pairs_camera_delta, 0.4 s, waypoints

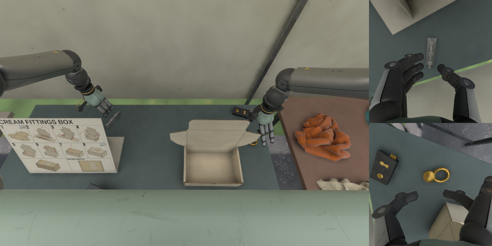R 347 17 813, 1 52 86, 37 80 -48, 47, tips 0 -33 129, 23 102 129, 0 31 130, -23 103 129. L -418 -66 845, 2 51 86, -88 -39 26, 28, tips 0 24 145, 23 -22 147, 0 -22 147, -23 -22 146. Base. Head 0 60. Camera 1612, 0 -50 -87

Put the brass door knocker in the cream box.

R: position x=-1 y=+47 z=+83 rotation rx=+0.0 ry=-0.3 rz=-0.4 grip=+1 thumb thumb_x=+0 thumb_y=+0 thumb_z=+0 index index_x=+0 index_y=+0 index_z=+0 middle middle_x=+0 middle_y=+1 middle_z=+0 ring ring_x=+0 ring_y=+0 ring_z=+0 | L: position x=+0 y=+0 z=+0 grip=+1 thumb thumb_x=+0 thumb_y=+0 thumb_z=+0 index index_x=+0 index_y=+1 index_z=-1 middle middle_x=+0 middle_y=+1 middle_z=-1 ring ring_x=+0 ring_y=+0 ring_z=+0 | base forward=+0 left=+0 turn_left=+0.0
